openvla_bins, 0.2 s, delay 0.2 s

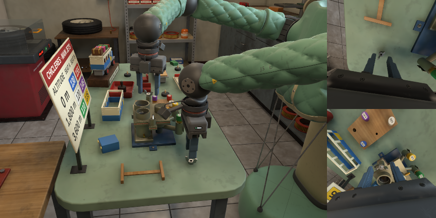R -51 -64 911, -1 88 47, 97 13 -21, 48. L 78 115 748, -1 89 46, -12 -46 88, 32. Base. Camera 496, 1 -89 -46

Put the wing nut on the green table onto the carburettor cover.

128 129 128 129 59 91 74 128 128 128 128 128 128 73 128 128 128
